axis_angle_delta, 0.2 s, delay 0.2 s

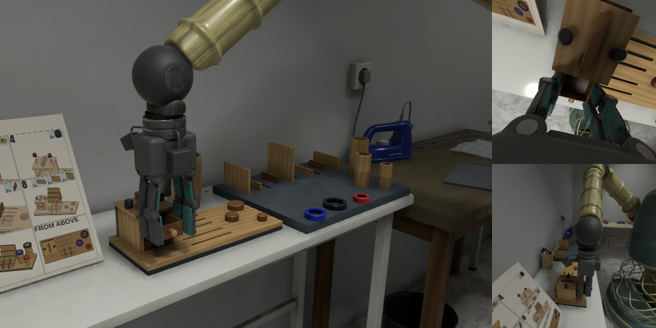R 588 329 69, -1 0 -100, -12 -99 0, 46. Camera 21 766 377, 65 -71 -28, -73 -68 2

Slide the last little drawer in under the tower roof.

position: 0.8 -0.1 -0.1; rotation: 0.08 -0.98 -0.19 0.1; gripper: 3.6
